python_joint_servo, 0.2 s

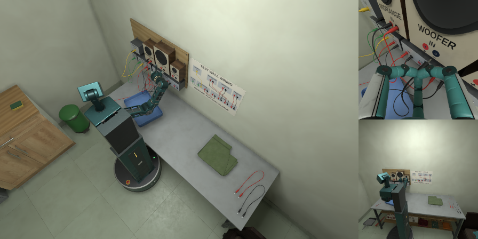R joints 107 64 84 88 -101 99, 124 -584 409, 56 -61 -56, -83 -40 -39, 0, tips 0 -10 137, 5 3 134, -9 5 138. Torso joints 555. Base. Camera -827 156 1620, 36 -37 -86, -73 -68 0
arm.servo_j([1.867, 1.109, 1.462, 1.539, -1.760, 1.726])
arm.gripper.move(0.000)
arm.move_thumb(0.000, -0.010, 0.137)
arm.move_index(0.005, 0.003, 0.134)
arm.move_middle(-0.009, 0.005, 0.138)
torso.move(0.555)
base.move(0.000, 0.000, 0.000)

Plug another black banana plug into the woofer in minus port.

arm.servo_j([1.860, 1.128, 1.404, 1.522, -1.745, 1.695])
arm.gripper.move(0.002)
arm.move_thumb(0.000, 0.005, 0.125)
arm.move_index(-0.008, -0.005, 0.122)
arm.move_middle(0.010, -0.006, 0.120)
